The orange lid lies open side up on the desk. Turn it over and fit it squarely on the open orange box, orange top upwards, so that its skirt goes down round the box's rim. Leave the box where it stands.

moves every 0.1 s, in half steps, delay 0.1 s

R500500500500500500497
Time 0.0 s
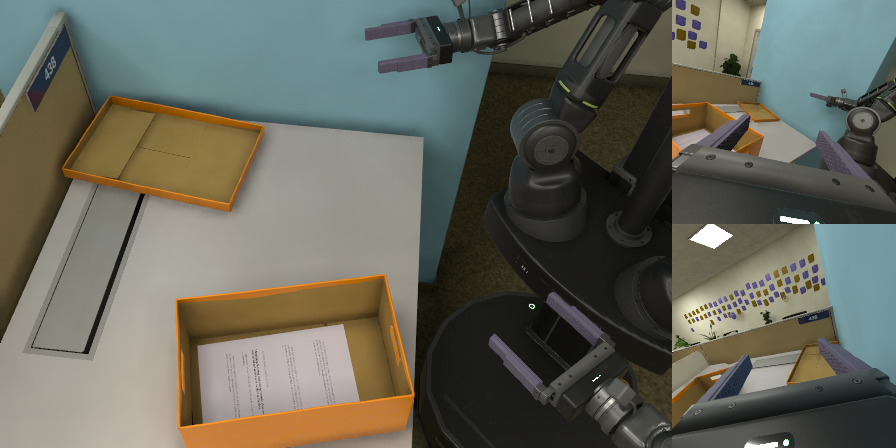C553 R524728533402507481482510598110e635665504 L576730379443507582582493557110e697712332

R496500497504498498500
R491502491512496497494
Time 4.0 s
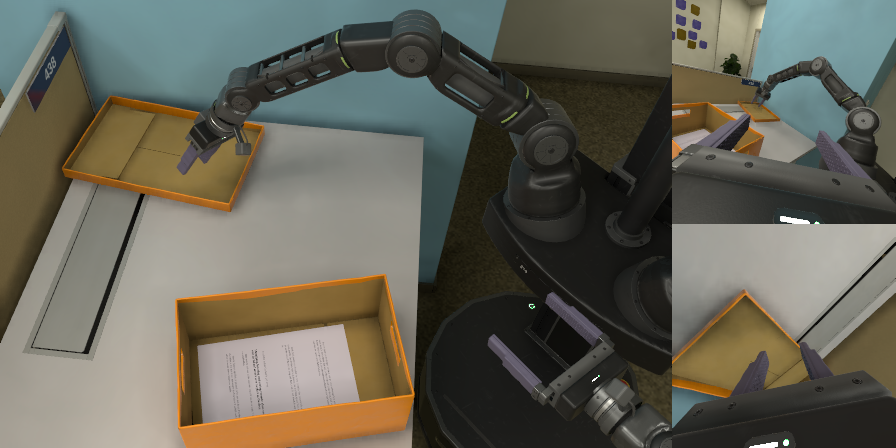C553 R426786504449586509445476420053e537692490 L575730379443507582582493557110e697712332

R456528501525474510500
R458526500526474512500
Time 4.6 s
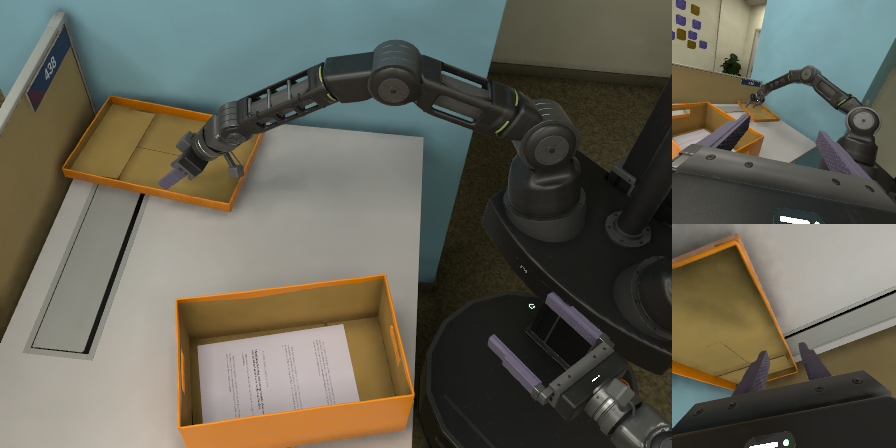C553 R413795504435575516472496404050e531703486 L575730379443507582582493557110e697712332

R487512501510492507500
R496504502
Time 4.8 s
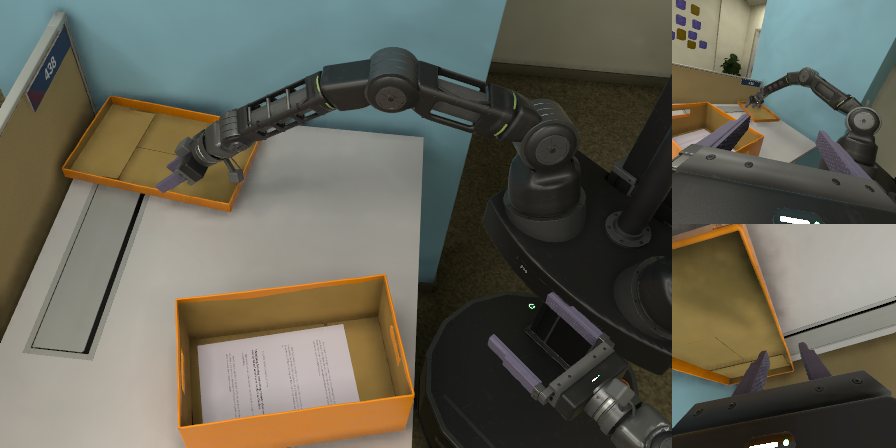C553 R411797504433573516476500403050e530705484 L575730379443507582582493557110e697712332

R501498502 L503498501
hold
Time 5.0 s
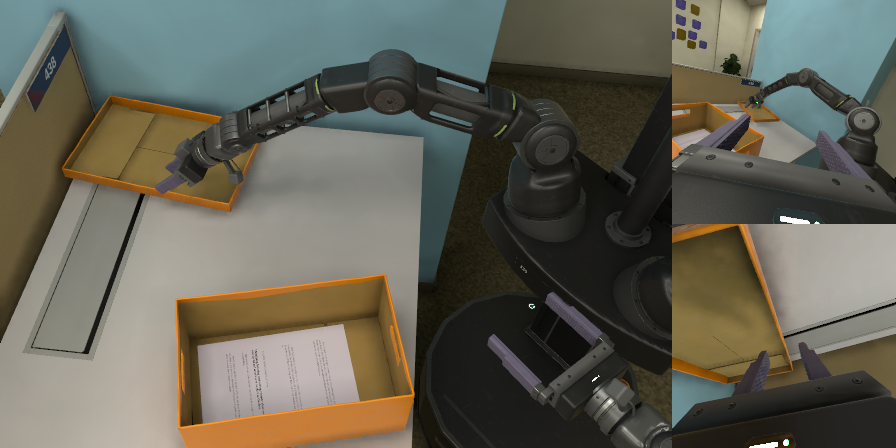C553 R411797504433572517476500403050e530706484 L575730379443507582582493557110e697712332

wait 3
R504496503
hold
R503496501
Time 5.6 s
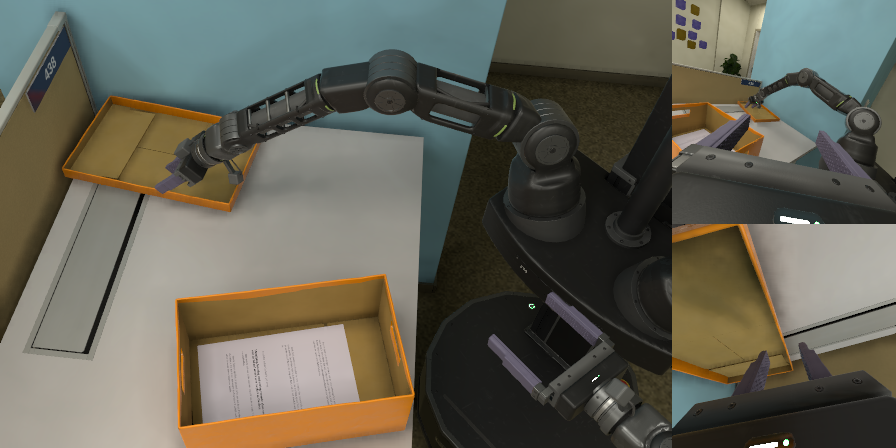C553 R411797504433572517476500403050e530705484 L575730379443507582582493557110e697712332

hold
hold
R486518504
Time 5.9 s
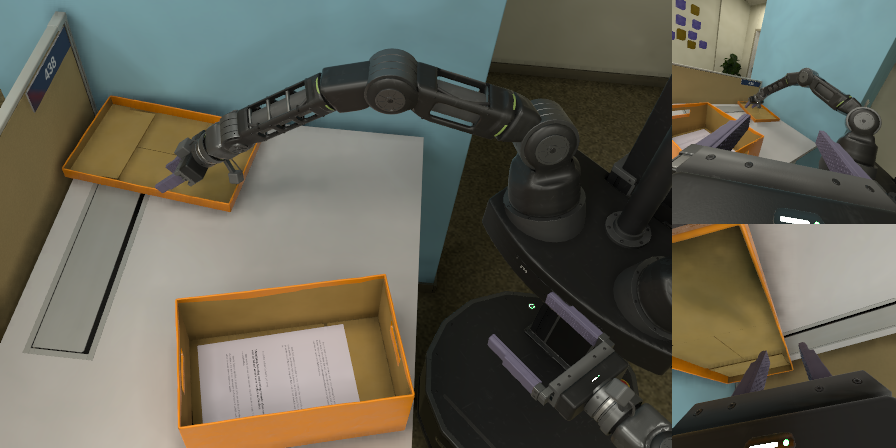C553 R411797504433572517476500403050e530705484 L575730379443507582582493557110e697712332

R468538508500500500486
R468550511
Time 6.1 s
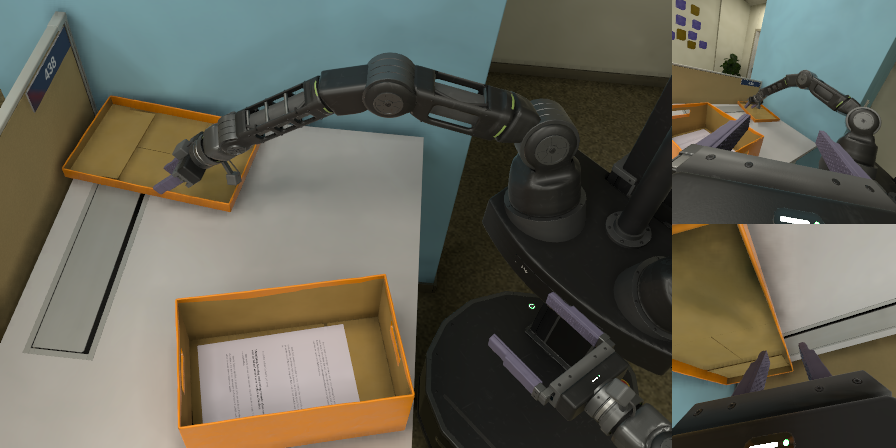C553 R408801505433573517476500403050e528713486 L576730379443507582582493557110e697712332

R475548507501500502476
R485538505
